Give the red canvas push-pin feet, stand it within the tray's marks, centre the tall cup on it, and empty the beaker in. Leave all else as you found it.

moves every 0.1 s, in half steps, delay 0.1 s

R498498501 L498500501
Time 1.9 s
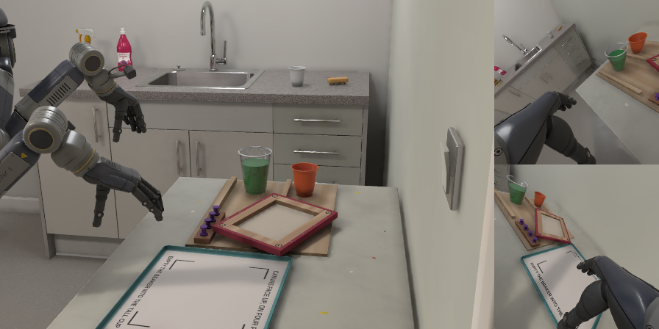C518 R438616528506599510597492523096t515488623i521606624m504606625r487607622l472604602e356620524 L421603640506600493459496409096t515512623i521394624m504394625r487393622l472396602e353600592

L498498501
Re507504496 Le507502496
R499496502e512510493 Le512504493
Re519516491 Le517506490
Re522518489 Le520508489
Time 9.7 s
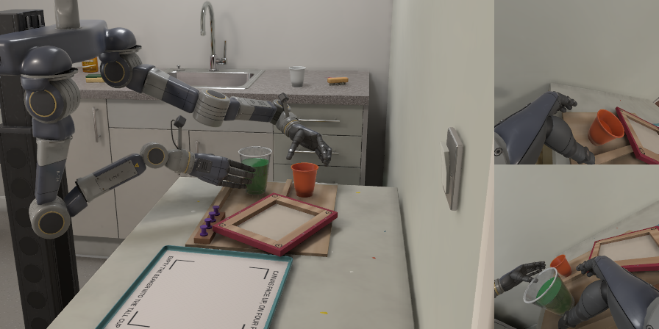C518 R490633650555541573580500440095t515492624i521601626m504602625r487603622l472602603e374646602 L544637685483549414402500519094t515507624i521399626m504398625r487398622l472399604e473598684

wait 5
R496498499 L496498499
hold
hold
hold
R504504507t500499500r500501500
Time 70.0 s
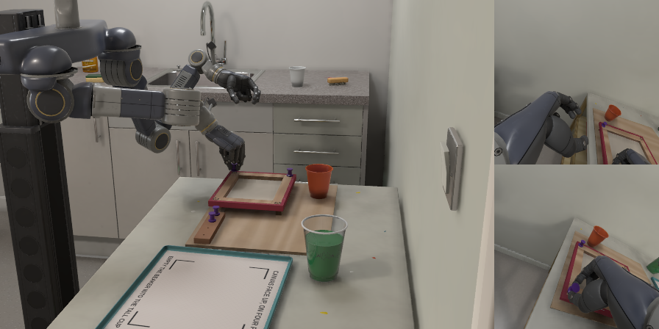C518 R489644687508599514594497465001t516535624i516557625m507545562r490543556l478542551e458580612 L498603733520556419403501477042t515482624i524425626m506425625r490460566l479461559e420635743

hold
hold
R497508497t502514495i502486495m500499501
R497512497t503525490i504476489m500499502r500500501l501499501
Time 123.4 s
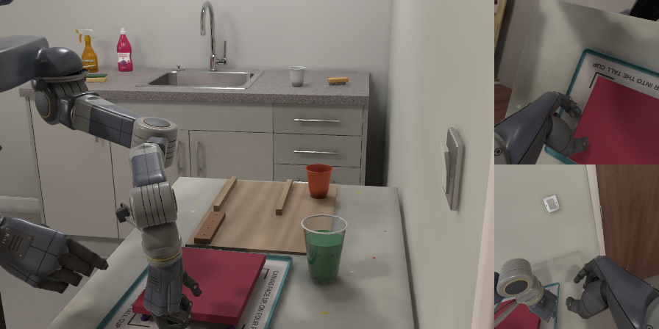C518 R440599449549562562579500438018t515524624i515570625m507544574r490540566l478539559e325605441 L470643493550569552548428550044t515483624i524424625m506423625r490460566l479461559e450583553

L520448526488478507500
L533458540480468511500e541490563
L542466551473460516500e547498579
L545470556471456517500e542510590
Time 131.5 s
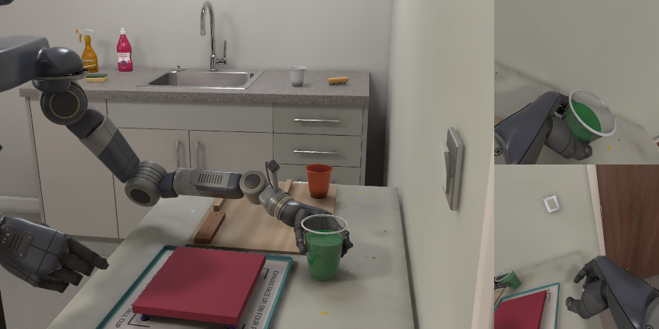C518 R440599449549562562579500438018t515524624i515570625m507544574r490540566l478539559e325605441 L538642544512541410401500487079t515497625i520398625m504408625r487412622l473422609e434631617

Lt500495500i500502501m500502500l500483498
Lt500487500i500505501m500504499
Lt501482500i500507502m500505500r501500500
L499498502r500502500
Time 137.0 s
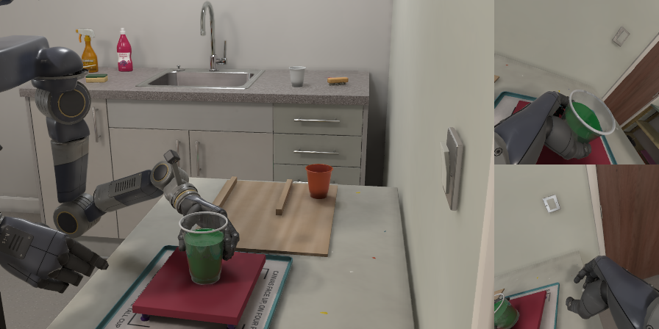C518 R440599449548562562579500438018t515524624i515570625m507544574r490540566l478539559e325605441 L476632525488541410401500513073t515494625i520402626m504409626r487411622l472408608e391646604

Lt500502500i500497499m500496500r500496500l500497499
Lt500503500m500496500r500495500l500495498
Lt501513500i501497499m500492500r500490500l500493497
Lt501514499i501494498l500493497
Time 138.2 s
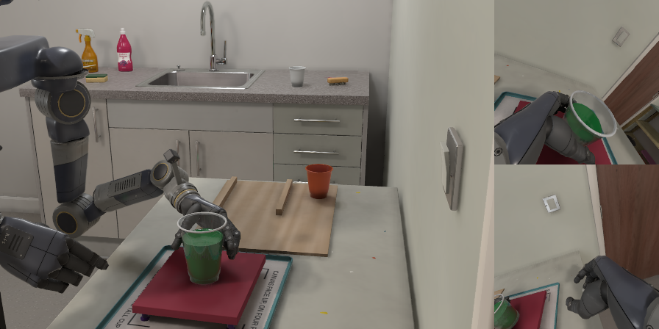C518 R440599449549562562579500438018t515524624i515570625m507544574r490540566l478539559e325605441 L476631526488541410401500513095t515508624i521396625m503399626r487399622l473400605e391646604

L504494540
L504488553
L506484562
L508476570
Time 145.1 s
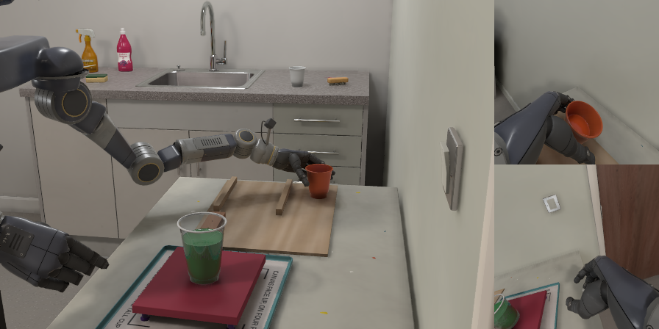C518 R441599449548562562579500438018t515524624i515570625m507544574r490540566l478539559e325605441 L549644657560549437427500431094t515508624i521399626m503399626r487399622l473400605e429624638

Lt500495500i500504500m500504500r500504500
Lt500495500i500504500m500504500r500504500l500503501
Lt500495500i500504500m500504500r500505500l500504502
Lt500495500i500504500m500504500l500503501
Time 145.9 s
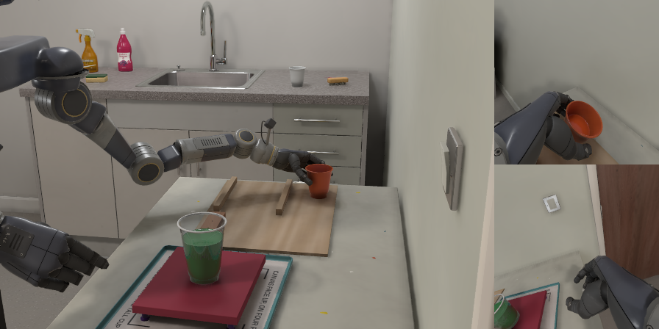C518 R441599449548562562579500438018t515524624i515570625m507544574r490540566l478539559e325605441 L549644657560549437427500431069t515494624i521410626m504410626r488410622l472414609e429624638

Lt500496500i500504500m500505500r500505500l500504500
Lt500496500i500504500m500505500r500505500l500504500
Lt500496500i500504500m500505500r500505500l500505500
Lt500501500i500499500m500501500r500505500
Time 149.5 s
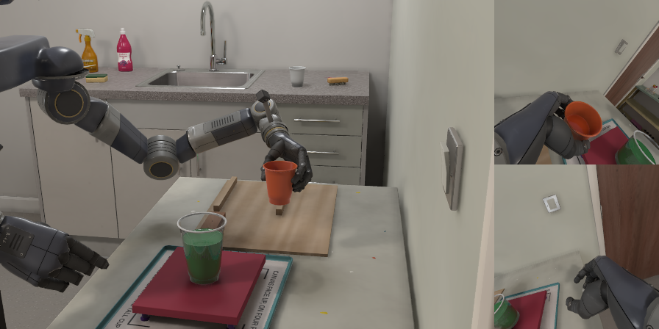C518 R441599449548562562579500438018t515524624i515570625m507544574r490540566l478539559e325605441 L516611566460550423411500546055t515488624i521417625m504418625r487422621l472420609e442618631

L473478422500530500500t500483498e538474467
L471476422500530500500e540472461
L471478422498530499500e539472457
L473480424499528498500
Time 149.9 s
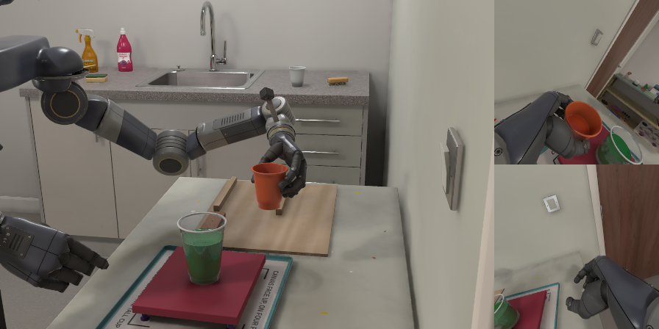C518 R441599449548562562579500438018t515524624i515570625m507544574r490540566l478539559e325605441 L508606547441549436427500568055t515488624i521417625m504418625r487422621l472420609e452611621

L474482429499524496500
L475486439498520491500
L476490450498514485500
L477494461495508480500
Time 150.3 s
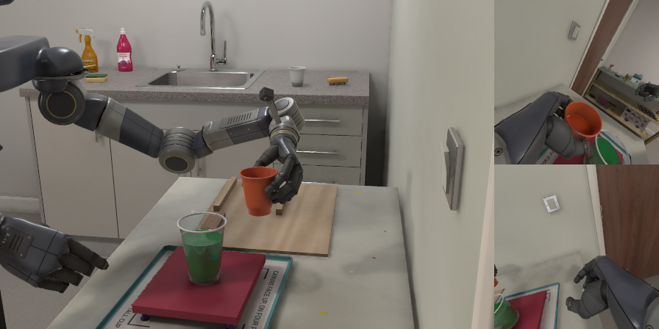C518 R441599449548562562579500438018t515524624i515570625m507544574r490540566l478539559e325605441 L504604534435552445438504578055t515488624i521417625m504418625r487422621l472420609e456608614

L477498469494504478500
L478500473494500476500
L480500474495498474500e489518503
L482500476494500476500
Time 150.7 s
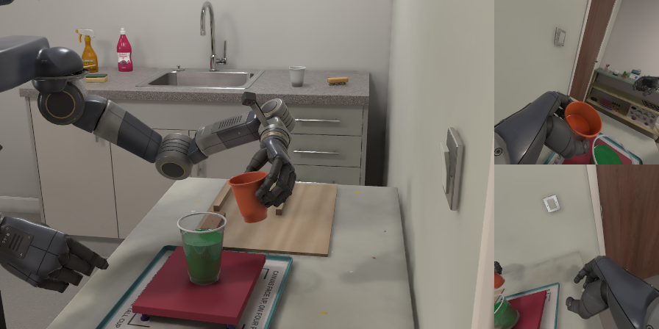C518 R440599449548562562579500438018t515524624i515570625m507544574r490540566l478539559e325605441 L499604527443561445441518579055t515488624i521417625m504418625r487422621l472420609e454611612

L481500478494500478500
L482502481495500480500t501481497i500510499m500507499l500502500
L487500486496500484500
L491500494496500491500
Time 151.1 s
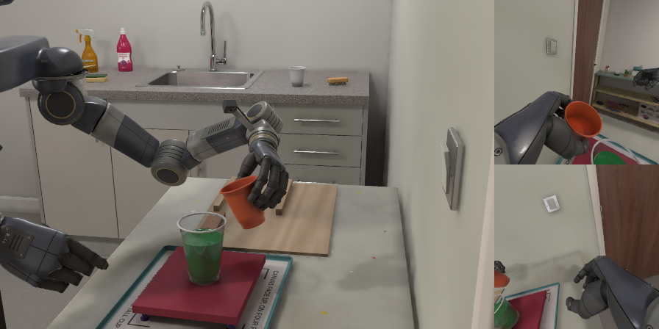C518 R440599449548562562579500438018t515524624i515570625m507544574r490540566l478539559e325605441 L496605521454568442446530578055t515488624i521417625m504418625r487422621l472421609e451615612

L496500499
L498498501
hold
L498498501501500498500
hold
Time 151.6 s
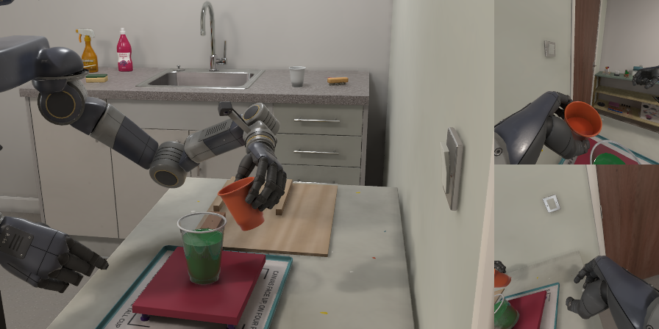C518 R440599449548562562579500438018t515524624i515570625m507544574r490540566l478539559e325605441 L496605520456568442446532578055t515487624i521417625m504418625r487422621l472422609e451617611

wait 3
L499498504
hold
L499498504
hold
hold
L497498503499500498500
L495498503498500493500
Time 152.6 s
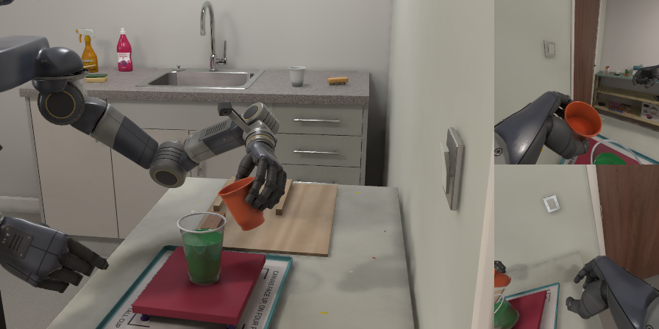C518 R440599449548562562579500438018t515524624i515570625m507544574r490540566l478539559e325605441 L496605521456569442447532578055t515487624i521417625m504418625r487422621l472422609e451617612

L491498504497500487500
L488498505496500482500
L486498505494500478500
L486498505494500476500
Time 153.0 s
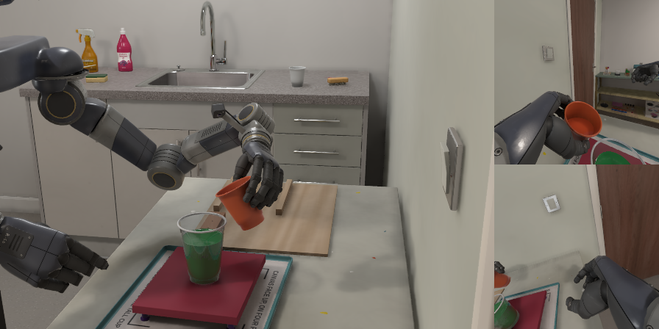C518 R440599449548562562579500438018t515524624i515570625m507544574r490540566l478539559e325605441 L494605521464572440451540577055t515487624i521417625m504418625r487422621l472422609e447620613

L486498505494500478500
L488498505494500478500
L488498505495500480500
L491496504496500482500
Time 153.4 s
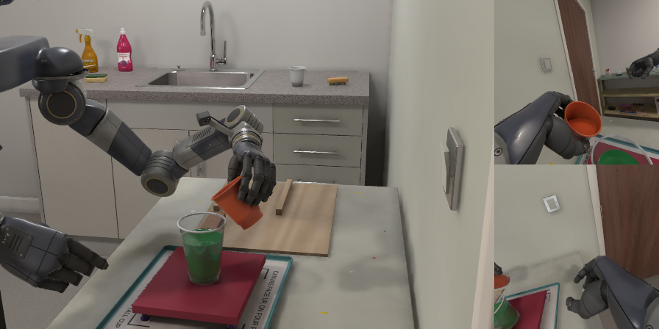C518 R440599449548562562579500438018t515524624i515570625m507544574r490540566l478539559e325605441 L493605522476574437458550575055t515487624i521417625m504418625r487422621l472422609e444623613

L493498504496500482500
L491498504496500482500e488508507
L491498504496500482500
L493496504496500484500
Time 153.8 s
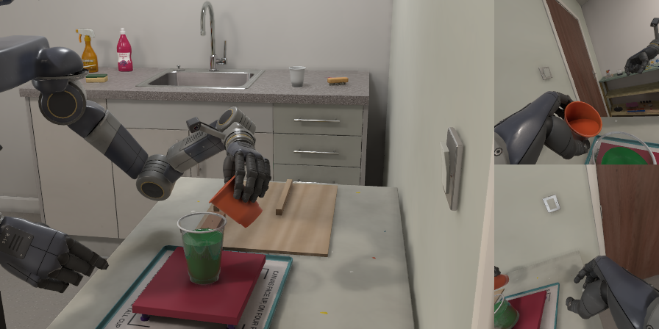C518 R440599449548562562579500438018t515524624i515570625m507544574r490540566l478539559e325605441 L491605522486575435465558574055t515487624i521417625m504418625r487422621l472422609e441626614

L493496504496500484500
L493498502496500484500
L493498502495500486500
L493498504497500487500
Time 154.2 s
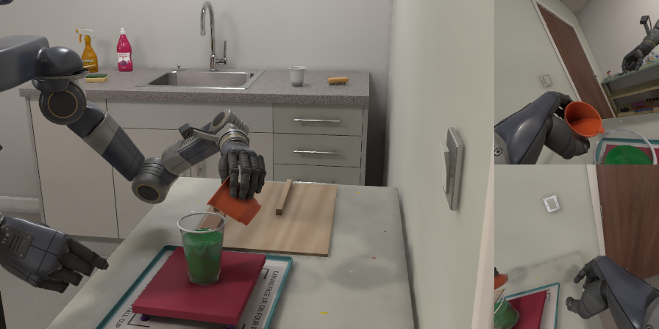C518 R440599449548562562579500438018t515524624i515570625m507544574r490540566l478539559e325605441 L490605522495574433472564572055t515487624i521417625m504418625r487422621l472422609e438628614

L495498505497500487500
L495498503495500486500
L493498502495500486500
L493498502497500487500
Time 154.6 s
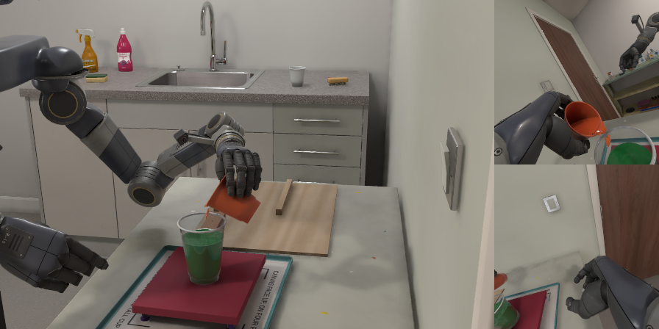C518 R440599449548562562579500438018t515524624i515570625m507544574r490540566l478539559e325605441 L490605522504572431480569570055t515487624i521417625m504418625r487422621l472422609e435631614

L495498503497500487500
L495498503497500487500
L493498504497500487500
L491498504496500484500
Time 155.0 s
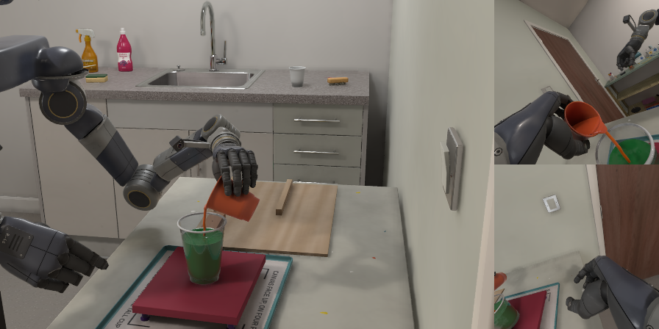C518 R440599449548562562579500438018t515524624i515570625m507544574r490540566l478539559e325605441 L489604522511570429487572569055t515487624i521417625m504418625r487422621l472422609e432633614

L491498504496500482500
L491498504496500482500
L491498504496500482500
L491498504496500482500
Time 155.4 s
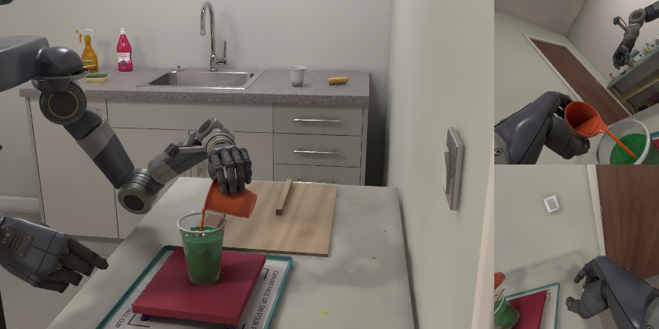C518 R440599449548562562579500438018t515524624i515570625m507544574r490540566l478539559e325605441 L488604523520566427497574567055t515487624i521417625m504418625r487422621l472422609e428635613

L491498504496500482500
L491500504495502482500
L491500504495502482500
L491498504496500482500
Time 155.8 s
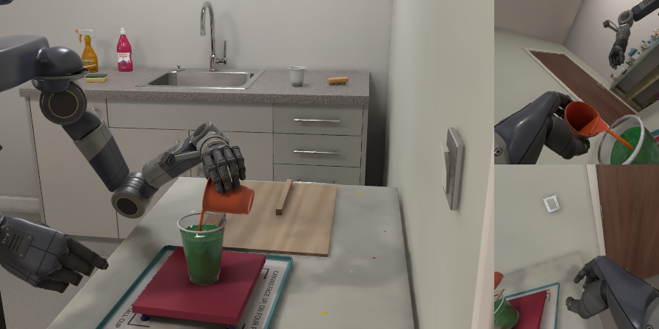C518 R440599449548562562579500438018t515524624i515570625m507544574r490540566l478539559e325605441 L486604523528560425507576564055t516487624i521417625m504418625r487422621l472422609e424638612

L488498505495500480500
L486498505494500478500
L486498505495500474500
L484496506493500471500e475512500
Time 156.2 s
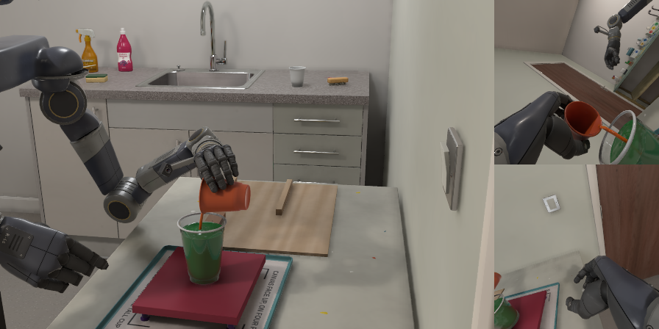C518 R440599449548562562579500438018t515524624i515570625m507544574r490540566l478539559e325605441 L485604523536553423518577562055t516487624i521417625m504418625r487422621l472422609e420640611

L484496506492500469500
L484498506494500469500
L484498504493500471500
L484498504493500473500
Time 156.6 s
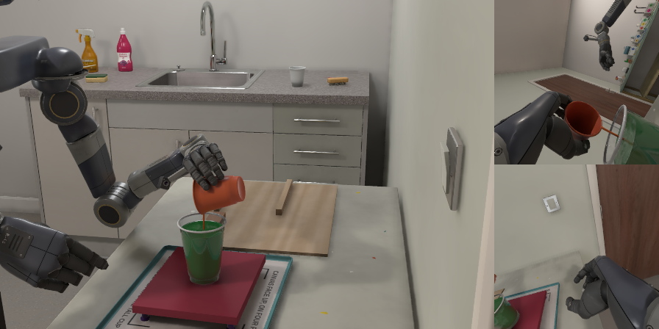C518 R440599449548562562579500438018t515524624i515570625m507544574r490540566l478539559e325605441 L482603524547540421535573558055t516487624i521417625m504418625r487422621l472422609e414643610

L486498505496500478500
L491498504496500482500
L495498503
L497500503499500498500
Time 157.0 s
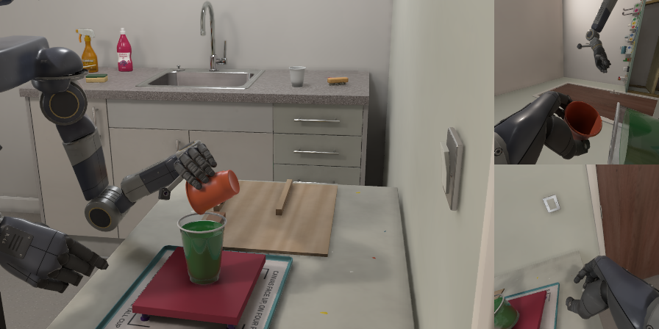C518 R440599449548562562579500438018t515524624i515570625m507544574r490540566l478539559e325605441 L480602525553528420548568555055t516487624i521417625m504418625r487422621l472422609e409644608

hold
L499498502
hold
hold
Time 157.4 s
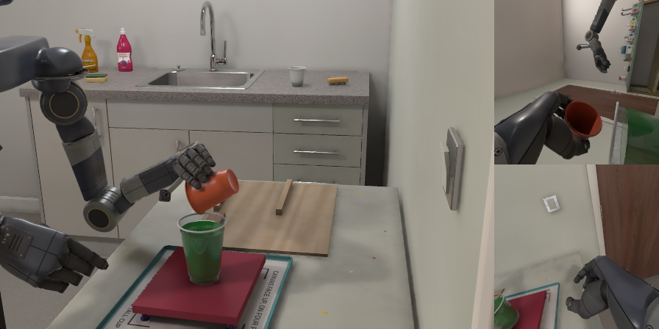C518 R440599449549562562579500438018t515524624i515570625m507544574r490540566l478539559e325605441 L479602525554526420548568555055t516487624i521417625m504418625r487422621l472422609e409644608

hold
hold
hold
L497500503501500498500
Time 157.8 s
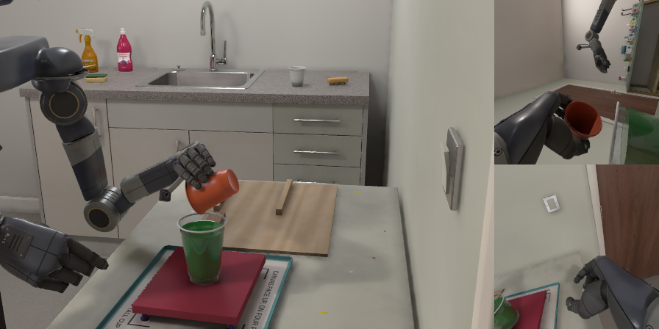C518 R440599449549562562579500438018t515524624i515570625m507544574r490540566l478539559e325605441 L479602525553527420548568555055t516487624i521417625m504418625r487422621l472422609e409644608

hold
hold
L499498502
hold
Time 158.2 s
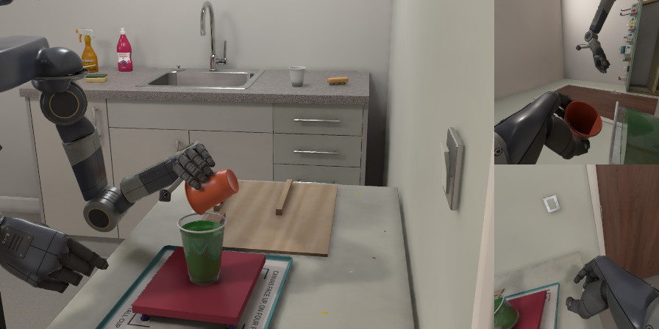C518 R440599449549562562579500438018t515524624i515570625m507544574r490540566l478539559e325605441 L479602525554526420549568555055t516487624i521417625m504418625r487422621l472422609e409644608

hold
hold
hold
hold
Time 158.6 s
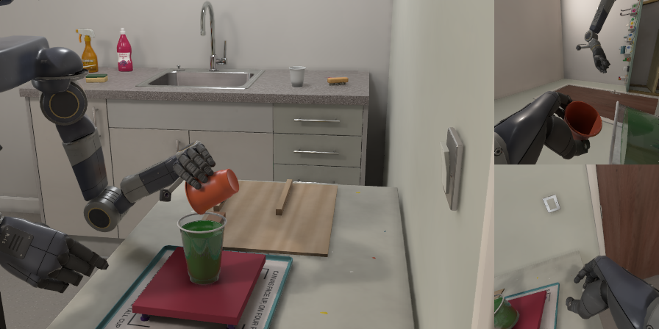C518 R440599449549562562579500438018t515524624i515570625m507544574r490540566l478539559e325605441 L479602525554526420549568555055t516487624i521417625m504418625r487422621l472422609e409644608

hold
hold
hold
hold
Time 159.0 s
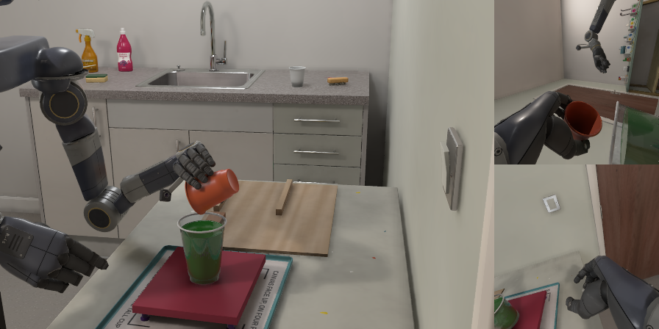C518 R440599449549562562579500438018t515524624i515570625m507544574r490540566l478539559e325605441 L479602525554526420549568555055t516487624i521417625m504418625r487422621l472422609e409644608

hold
hold
L501500502500500506500
L504500501503500513500
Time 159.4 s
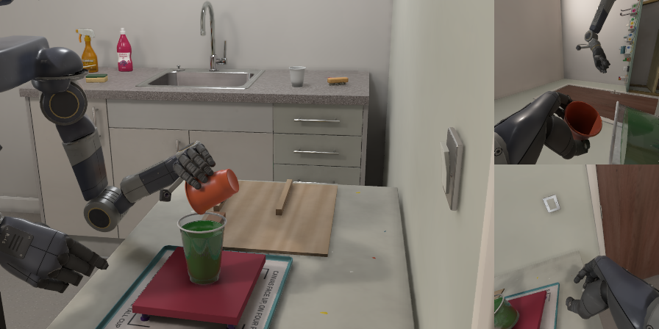C518 R440599449549562562579500438018t515524624i515570625m507544574r490540566l478539559e325605441 L479602525554526420549568555055t516487624i521417625m504418625r487422621l472422609e409644608

L509500498504500522500
L513500497506502533500
L519502497510500540500
L521502497511500544500
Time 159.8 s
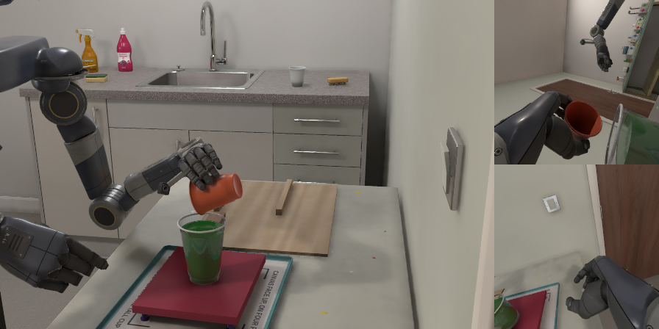C518 R440599449549562562579500438018t515524624i515570625m507544574r490540566l478539559e325605441 L481603524548538421537573557055t516487624i521417625m504418625r487422621l472422609e413643609

L519500497510500546500
L519500497510500548500e549474517
L517500498510500548500
L519500499510500546500
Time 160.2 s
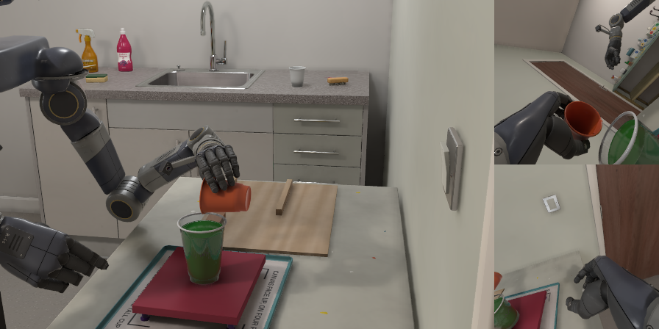C518 R440599449549562562579500438018t515524624i515570625m507544574r490540566l478539559e325605441 L486604523528560425507576564055t516487624i521417625m504418625r487422621l472422609e426637613

L517500498510500546500
L517498498510500546500
L517498498510500546500
L518498496510500546500
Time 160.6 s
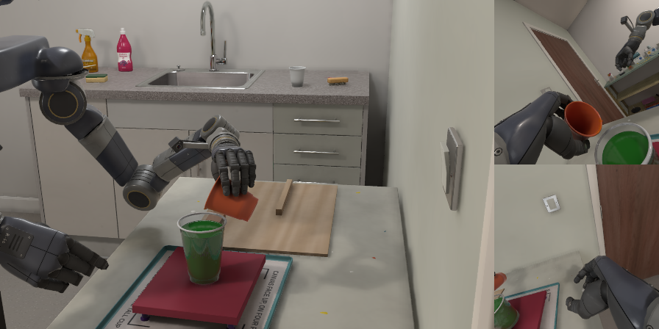C518 R440599449549562562579500438018t515524624i515570625m507544574r490540566l478539559e325605441 L490605522504572431481568570055t516487624i521417625m504418625r487422621l472422609e437630614

L518498496510500546500
L519498499510498546500e541462501
L518500501510498546500e539462500
L519500505510500546500e536464495
